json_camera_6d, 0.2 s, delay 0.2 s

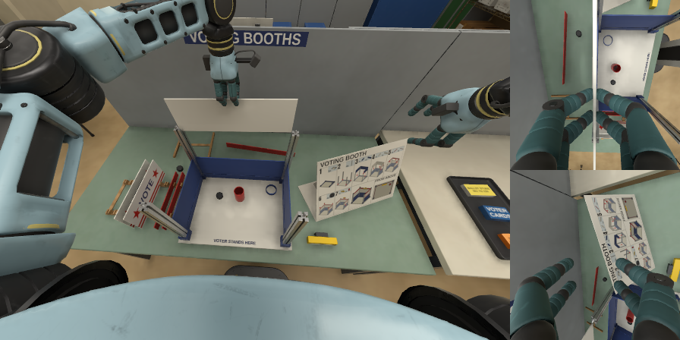R 425 -112 435, 11 4 99, -6 100 -4, 56, tips 19 -37 131, 19 36 131, -19 36 131, -19 -36 131. L -74 -210 514, 3 54 84, -6 84 -54, 0, tips 19 6 130, 19 -7 130, -19 -7 130, -19 6 130. Base. Camera 778, 0 -56 -83
{"right": {"position": [0.425, -0.112, 0.435], "rotation": [0.992, 0.053, -0.111, -0.058, 0.998, -0.036], "gripper": 0.056, "thumb": [0.019, -0.037, 0.131], "index": [0.019, 0.036, 0.131], "middle": [-0.019, 0.036, 0.131], "ring": [-0.019, -0.036, 0.131]}, "left": {"position": [-0.074, -0.210, 0.514], "rotation": [0.998, 0.032, -0.056, -0.057, 0.843, -0.536], "gripper": 0.000, "thumb": [0.019, 0.006, 0.130], "index": [0.019, -0.007, 0.130], "middle": [-0.019, -0.007, 0.130], "ring": [-0.019, 0.006, 0.130]}, "base": [0.000, 0.000, 0.000]}

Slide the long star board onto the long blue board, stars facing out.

{"right": {"position": [0.425, -0.111, 0.435], "rotation": [0.992, 0.054, -0.110, -0.058, 0.998, -0.035], "gripper": 0.057, "thumb": [0.019, -0.037, 0.131], "index": [0.019, 0.037, 0.131], "middle": [-0.019, 0.037, 0.131], "ring": [-0.019, -0.037, 0.131]}, "left": {"position": [-0.067, -0.206, 0.518], "rotation": [0.998, 0.044, -0.037, -0.057, 0.841, -0.538], "gripper": 0.000, "thumb": [0.019, -0.017, 0.115], "index": [0.019, 0.030, 0.101], "middle": [-0.019, 0.031, 0.100], "ring": [-0.019, -0.030, 0.101]}, "base": [0.000, 0.000, 0.000]}
